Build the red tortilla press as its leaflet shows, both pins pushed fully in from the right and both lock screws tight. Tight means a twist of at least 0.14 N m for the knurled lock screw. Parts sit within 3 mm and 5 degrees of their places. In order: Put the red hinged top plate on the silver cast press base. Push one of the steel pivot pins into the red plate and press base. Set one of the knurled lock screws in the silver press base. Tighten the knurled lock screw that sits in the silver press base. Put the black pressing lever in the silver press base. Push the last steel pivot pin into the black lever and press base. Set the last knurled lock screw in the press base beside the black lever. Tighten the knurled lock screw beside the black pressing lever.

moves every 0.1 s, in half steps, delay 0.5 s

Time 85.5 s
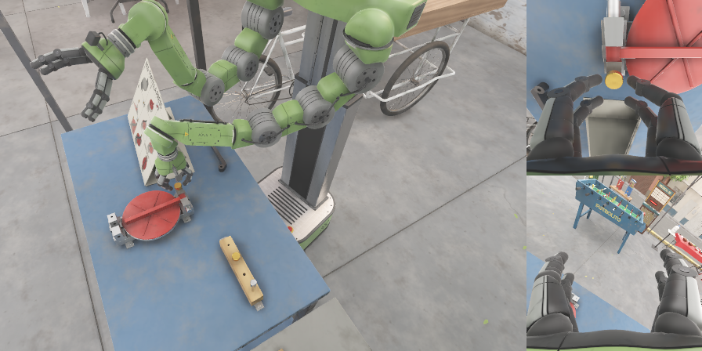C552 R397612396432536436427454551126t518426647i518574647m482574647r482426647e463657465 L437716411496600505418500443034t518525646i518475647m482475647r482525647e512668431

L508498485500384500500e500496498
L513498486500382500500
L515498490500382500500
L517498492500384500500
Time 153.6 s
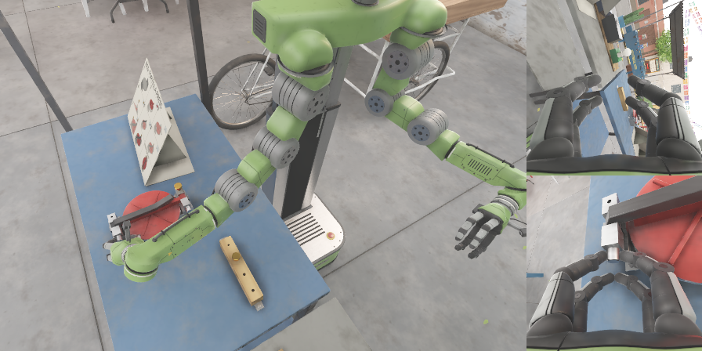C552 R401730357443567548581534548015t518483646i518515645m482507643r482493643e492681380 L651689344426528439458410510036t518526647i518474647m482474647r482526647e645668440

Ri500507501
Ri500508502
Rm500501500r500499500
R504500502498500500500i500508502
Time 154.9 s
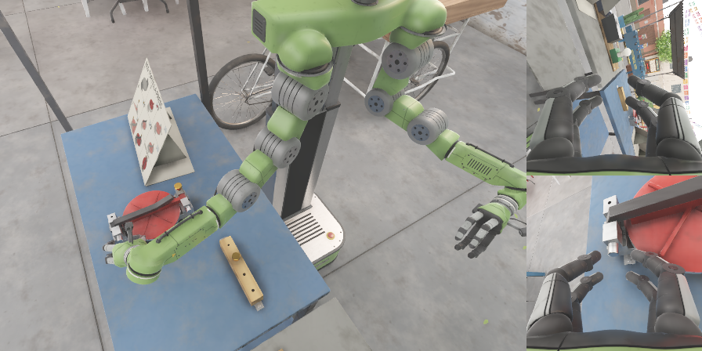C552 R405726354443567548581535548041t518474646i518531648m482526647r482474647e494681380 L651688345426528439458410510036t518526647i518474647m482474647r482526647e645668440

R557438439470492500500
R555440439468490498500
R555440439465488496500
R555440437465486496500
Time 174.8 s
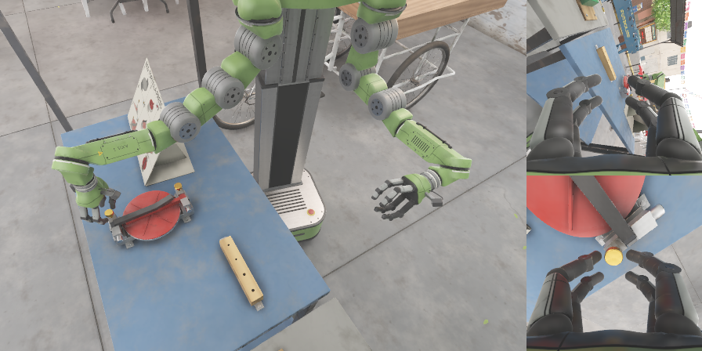C552 R385716379494600500497500400034t518475646i518525647m482525646r482475646e448662428 L599688374413528460462410521036t518526647i518474647m482474647r482526647e619669468

R520498500500382500500
R521498504500382500500
R517496506498382500500
R517498510500384500500
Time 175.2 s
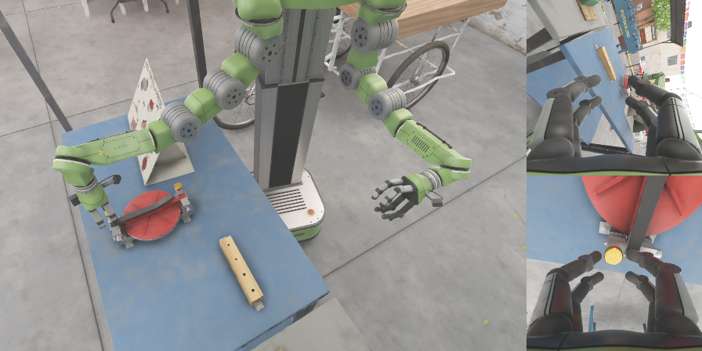C552 R387716375496600495576500435034t518475646i518525647m482525646r482475646e448662429 L599688374413528460462410521036t518526647i518474647m482474647r482526647e619669468

R516498514500384500500
R512496517500382500500
R510496519500384500500e500490502
R506498519500384500500e500492500
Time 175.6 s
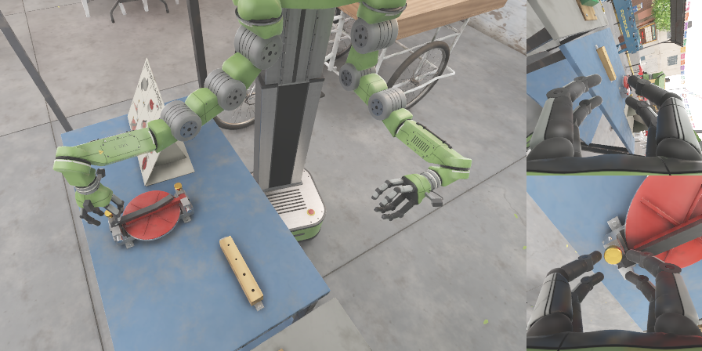C552 R391716374501600493598500518034t518475646i518525647m482525646r482475646e449661429 L599688374413528460462410521036t518526647i518474647m482474647r482526647e619669468

R502498520500382500500
R498498520500382500500
R494498521500382500500t500504500i500496500m500496500r500504500
R490496517500384500500t500510500i500490500m500490500r500510500
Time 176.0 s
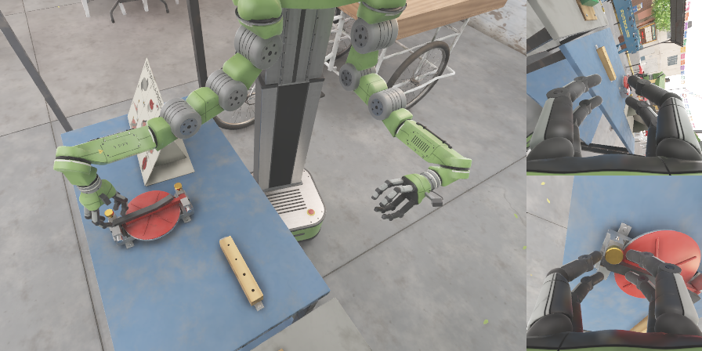C552 R394716376506600496558500582034t518475646i518525647m482525646r482475646e449658429 L599688374413528460462410521036t518526647i518474647m482474647r482526647e619669468

R491496511500402500500t500507500i500493500m500493500r500507500
R497498506500446500500t500509497i500486495m500486495r500514495
Rt500518491i500473486m500475487r500525487
Rt500526485i500461476m500465478r500535478
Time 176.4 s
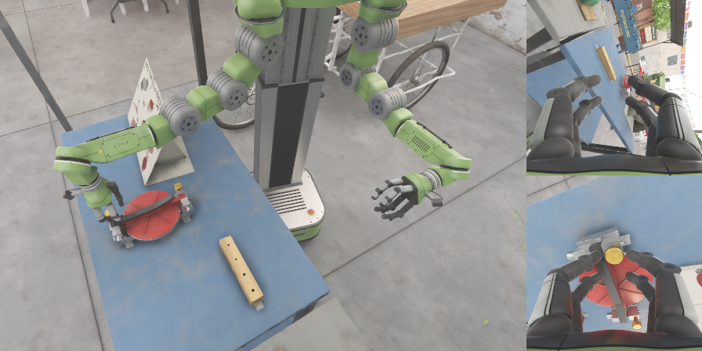C552 R394716380507600502462500593034t518475646i518525647m482525646r482475646e449656429 L599688374413528460462410521036t518526647i518474647m482474647r482526647e619668468

R502496502t500525487i500462478m500475485r500525485
Rt500527486i500461477m500476486r500524486
hold
R502494502t500526487
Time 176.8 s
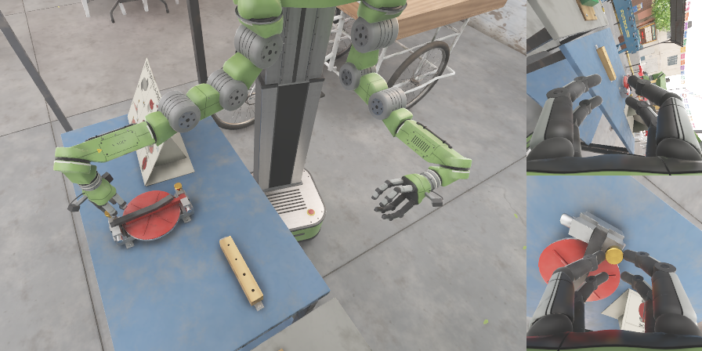C552 R392716383504600506413500549021t518482646i518519647m482515646r482485646e449652429 L599688374413528460462410521036t518526647i518474647m482474647r482526647e619668468

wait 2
R508494497498548502500
R513494492498598500500
R513494488498616500500
R508494485498618500500
R506494485498618500500
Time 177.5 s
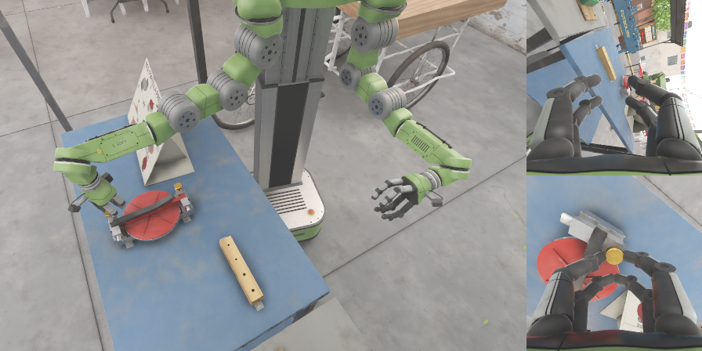C552 R392716383504600507413500548018t518484645i518518646m482505641r482495641e449652429 L599688374413528460462410521036t518526647i518474647m482474647r482526647e619668468

R502494486500616500500
R498494484500616500500
R494494487498618500500
R493494489498618500500
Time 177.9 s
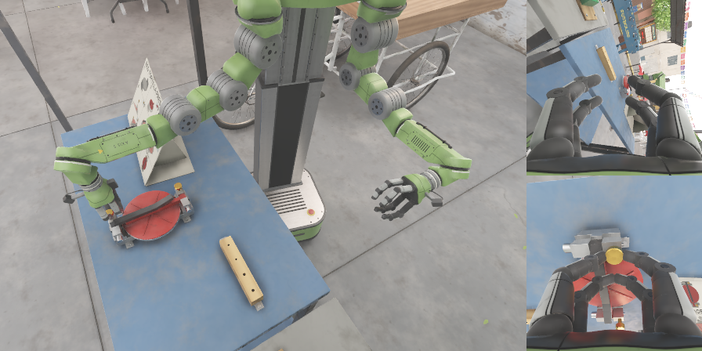C552 R394716380507600502464500593018t518484645i518518646m482505641r482495641e449655429 L599688374413528460462410521036t518526647i518474647m482474647r482526647e619668468

R489494491498618500500
R487494493500616500500
R486494498500616500500
R484496502500618500500
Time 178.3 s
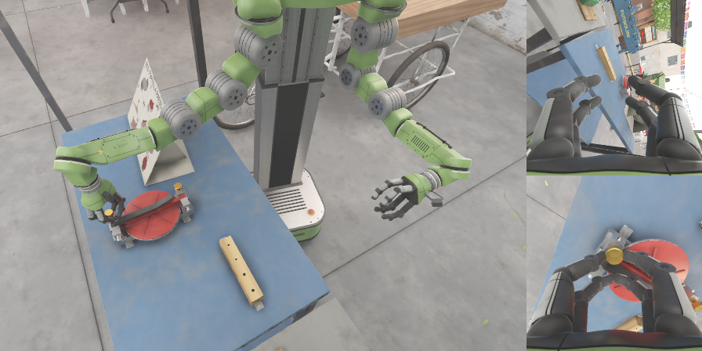C552 R394716376506600496550500587018t518484645i518518646m482505641r482495641e449659429 L599688374413528460462410521036t518526647i518474647m482474647r482526647e619668468

R485496506500618500500
R487494510500616500500
R489496511500618500500
R492496515500618500500
